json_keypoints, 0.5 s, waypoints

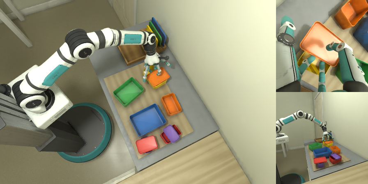R 696 -270 98, -9 -44 -89, -87 47 -14, 153, tips 0 -111 135, 31 -10 147, 66 91 133, -18 25 146, -29 -10 147. Base. Camera 227 -546 1104, 26 23 -94, 71 -71 2
{"arm": {"points": [706.7, -217.0, 204.7, 771.3, -310.4, 109.7, 619.9, -229.4, 85.4], "thumb": [0.0, -110.7, 135.3], "index": [30.6, -9.9, 146.7], "middle": [66.1, 91.3, 132.9], "ring": [-18.2, 24.7, 146.3], "little": [-29.1, -9.7, 146.5]}, "base": [0.0, 0.0, 0.000]}

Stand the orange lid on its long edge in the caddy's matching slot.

{"arm": {"points": [705.3, -222.6, 186.5, 769.5, -317.8, 93.3, 618.6, -237.7, 67.8], "thumb": [0.0, -110.4, 134.8], "index": [30.6, -9.8, 146.1], "middle": [66.0, 91.2, 133.0], "ring": [-18.2, 24.6, 146.3], "little": [-29.0, -9.8, 146.7]}, "base": [0.1, -0.1, 0.000]}
